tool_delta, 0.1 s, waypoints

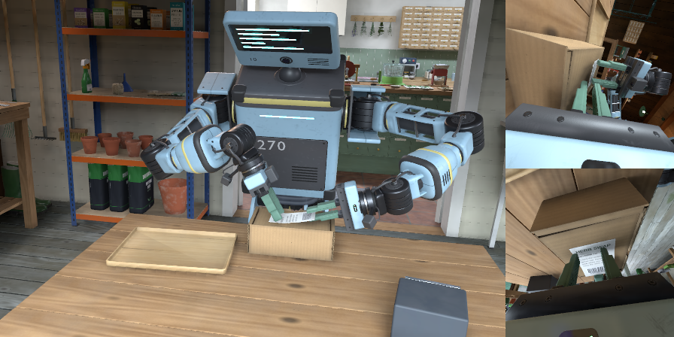R 75 421 1122, 50 86 -10, 16 3 99, 40. L 162 418 1114, -94 30 16, -30 -95 5, 12. Camera 513, 1 26 96, 100 -3 0

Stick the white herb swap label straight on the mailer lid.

R502500504500501500501 L501500499500499499503
